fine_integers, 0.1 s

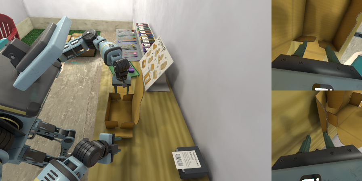R 528 -228 936, 49 47 -73, 8 81 58, 42. L 555 126 935, 2 -1 -100, -100 5 -2, 63. Base. Camera 533 -545 1582, 12 72 -68, 99 -10 7
52815,-22828,93579,3098,25405,7826,4223,55451,12584,93499,-21629,22640,-297,6255,0,0,0

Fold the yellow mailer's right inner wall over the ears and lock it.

53213,-19867,94617,3386,24797,8650,7023,55412,12721,92440,-21679,22652,-162,6314,7,2,1
